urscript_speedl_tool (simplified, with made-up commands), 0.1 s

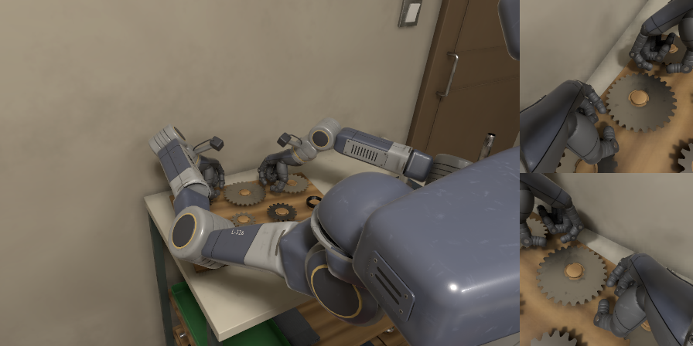R 44 582 903, -27 94 -23, -57 4 82, 11, tips 17 28 106, 18 65 107, 6 43 74, -10 40 66, -21 39 60. L -88 582 876, 35 93 -10, -20 -3 -98, 11, tips 17 -29 107, 18 -66 107, 6 -43 74, -10 -40 66, -21 -39 60. Base. Camera 1405, 2 51 86, 100 -4 0

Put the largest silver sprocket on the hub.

right: speedl(in_tool([-0.014, -0.003, 0.032, 0.13, 0.03, 0.05]), a=5)
right: rq_move(225)
right: set_thumb([0.000, 0.000, 0.000])
right: set_index([0.000, 0.000, 0.000])
right: set_middle([0.000, 0.000, 0.000])
right: set_ring([0.000, 0.000, 0.000])
right: set_little([0.000, 0.000, 0.000])
left: speedl(in_tool([-0.013, 0.000, 0.029, -0.06, -0.09, -0.02]), a=5)
left: rq_move(224)
left: set_thumb([0.000, 0.000, 0.000])
left: set_index([0.000, 0.000, 0.000])
left: set_middle([0.000, 0.000, 0.000])
left: set_ring([0.000, 0.000, 0.000])
left: set_little([0.000, 0.000, 0.000])
set_base([0.000, 0.000, 0.00])
